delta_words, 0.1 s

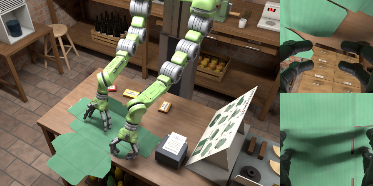R -237 1047 924, -22 93 -30, -81 0 59, 126, tips 18 -74 147, 18 74 147, -18 72 148, -18 -72 148. L -91 1040 700, -28 85 -44, 95 17 -27, 40, tips 19 28 131, 18 -28 130, -18 -28 130, -18 28 130. Base. Camera 1071, 0 67 74, 100 1 0

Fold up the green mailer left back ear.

R left 1 down 13 away 2 tipaway 0t500500500i500500500m500498501r500499500 L left 6 down 15 away 3 tipaway 0 close 1t500500500i500500500m500500500r500500500
